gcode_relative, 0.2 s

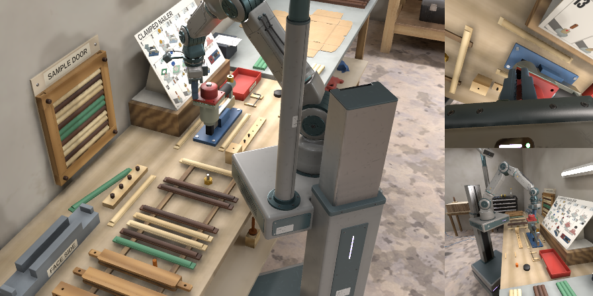R 490 242 190, 0 0 -100, 99 -17 0, 7. Base. Camera -1114 654 1179, 77 -24 -59, -31 -95 -1

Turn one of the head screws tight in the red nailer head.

G91 G1 X1.4 Y-0.4 Z0.0 A0.0 B0.0 C-22.0 S0.0
